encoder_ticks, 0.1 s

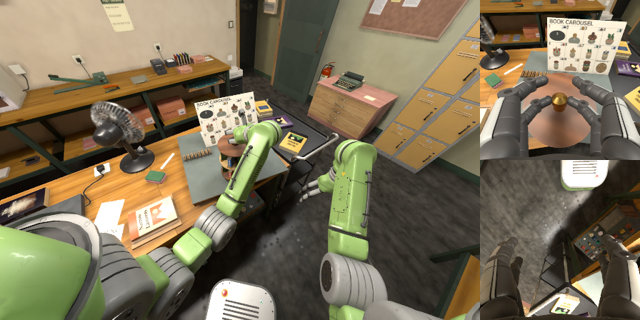R joints 7 -24 96 45 109 161 12, 468 -248 217, 0 0 -100, 0 100 0, 126, tips 18 -74 147, 18 74 147, -18 74 147, -18 -74 147. L joints -26 12 47 73 93 117 -88, 653 128 348, 66 50 -56, 60 -80 0, 36, tips 18 26 147, 18 -26 147, -18 -20 145, -18 19 145. Torso joints 847. Base. Head 10 48. Camera 111 13 792, 66 12 -75, 17 -98 0
2132,1770,3143,2565,3287,3875,2179,126,18,-74,147,18,74,147,-18,74,147,-18,-74,147,1756,2184,2585,2876,3108,3381,1048,36,18,26,147,18,-26,147,-18,-20,145,-18,19,145,847,0,0,2048,2162,2595

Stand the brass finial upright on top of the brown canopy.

2132,1769,3144,2565,3287,3875,2179,126,18,-74,147,18,74,147,-18,74,147,-18,-74,147,1789,2229,2633,2807,3123,3515,941,37,18,27,146,18,-26,147,-18,-23,146,-18,22,146,847,0,0,2048,2161,2595
